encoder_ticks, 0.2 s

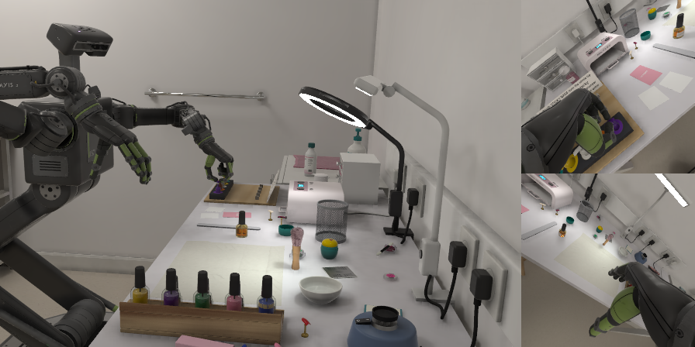R joints 44 121 -34 113 112 -57 6, 342 -477 203, 0 0 -100, 100 0 0, 96, tips 15 -12 123, 21 106 124, 4 106 125, -13 107 122, -28 104 102. L joints 87 51 -87 124 57 -68 71, 459 115 55, -1 -15 -99, -98 18 -2, 0, tips 17 -35 106, 19 -54 108, 7 -43 70, -10 -41 62, -21 -40 56. Torso joints 240. Base. Camera 741 -1560 455, -9 97 -21, 100 9 3
2551,3420,1665,3338,3325,1394,2111,96,15,-12,123,21,106,124,4,106,125,-13,107,122,-28,104,102,3035,2626,1058,3455,2693,1273,2854,0,17,-35,106,19,-54,108,7,-43,70,-10,-41,62,-21,-40,56,240,0,0,2048

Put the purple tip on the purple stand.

2551,3420,1665,3338,3325,1394,2111,96,15,-12,123,21,106,124,4,106,125,-13,107,122,-28,104,102,3030,2627,1056,3454,2687,1277,2854,0,17,-37,106,19,-51,107,7,-43,70,-10,-41,62,-21,-40,56,240,0,0,2048
